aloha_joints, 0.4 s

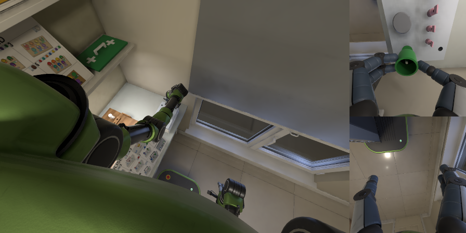R joints -1 -38 112 0 -108 1, 153 -219 118, 11 0 -99, 99 0 11, 126, tips 0 -75 146, 12 74 147, -12 74 147. L joints 0 23 56 -41 -77 -89, 604 291 143, 0 0 -100, 14 99 0, 34, tips 0 25 130, 12 -26 130, -12 -26 130. Torso joints 833. Base. Head 25 62. Camera 91 27 1040, 42 20 -88, 42 -91 0
[0.001, 0.408, 0.982, -0.708, -1.344, -1.559, 0.27, 0.000, 0.025, 0.130, 0.012, -0.026, 0.130, -0.012, -0.026, 0.130, -0.014, -0.665, 1.962, 0.005, -1.887, 0.010, 1.00, 0.000, -0.075, 0.146, 0.012, 0.074, 0.147, -0.012, 0.074, 0.147, 0.833, 0.000, 0.000, 0.000, 0.436, 1.082]

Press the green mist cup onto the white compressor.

[0.005, 0.415, 0.954, -0.704, -1.323, -1.547, 0.15, 0.000, 0.020, 0.128, 0.012, -0.023, 0.129, -0.012, -0.023, 0.129, -0.014, -0.665, 1.962, 0.005, -1.887, 0.010, 1.00, 0.000, -0.075, 0.146, 0.012, 0.074, 0.147, -0.012, 0.074, 0.147, 0.833, 0.000, 0.000, 0.000, 0.437, 1.082]
